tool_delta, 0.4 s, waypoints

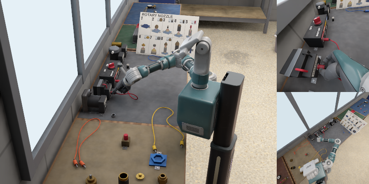R -145 1084 1789, -70 71 -9, 21 32 93, 0, tips 15 40 123, 15 64 126, 7 45 62, -10 43 56, -22 42 51. Base. Camera 1128, 0 52 86, 100 0 0

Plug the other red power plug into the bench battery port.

R498504500499500500500t502527486i505469487m500500501r500500500l501499501 B500500499
